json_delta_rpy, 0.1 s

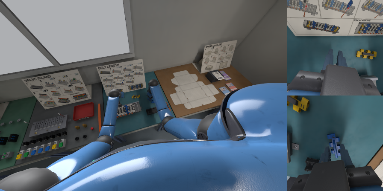R 525 -220 43, 0 0 -100, 48 -88 0, 30. L 615 59 80, 49 -10 -87, -20 -98 0, 15. Base. Camera 96 -19 848, 51 -14 -85, -27 -96 0

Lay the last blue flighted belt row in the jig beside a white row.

{"right": {"position": {"x": -0.7, "y": -0.3, "z": -4.4}}}
